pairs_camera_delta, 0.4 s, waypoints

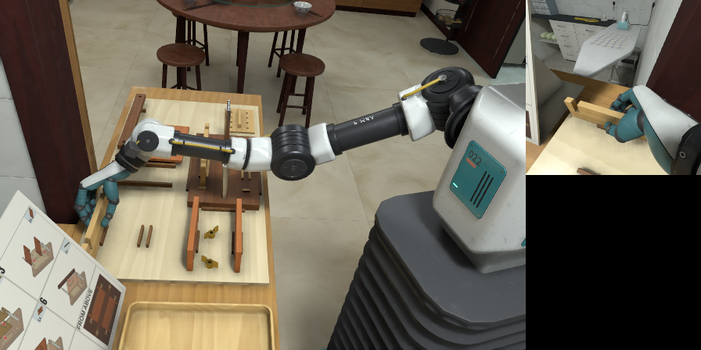R -364 102 959, -7 99 11, -99 -6 -10, 16, tips 15 32 124, 21 62 125, 4 65 125, -13 62 122, -27 63 109. Base. Camera 777, 10 -77 -63

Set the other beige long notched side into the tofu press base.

position x=+0 y=+0 z=+0 grip=-11 thumb thumb_x=+0 thumb_y=+4 thumb_z=+1 index index_x=+0 index_y=-6 index_z=+1 middle middle_x=+0 middle_y=-8 middle_z=+0 ring ring_x=+0 ring_y=-5 ring_z=-1 little little_x=+0 little_y=-6 little_z=+0 | base forward=+0 left=+0 turn_left=+0.0
